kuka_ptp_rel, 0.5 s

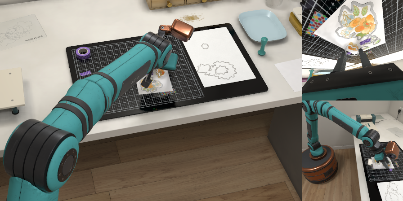R joints 39 26 83 12 35 -19, 835 -588 29, 53 -27 -80, 46 89 0, 38. Camera -334 -246 1131, 67 -18 -72, -24 -97 1

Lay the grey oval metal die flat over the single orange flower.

PTP_REL {A1 -0.02, A2 -0.03, A3 0.46, A4 0.47, A5 -0.68, A6 -0.43}
GRIP(36.3)
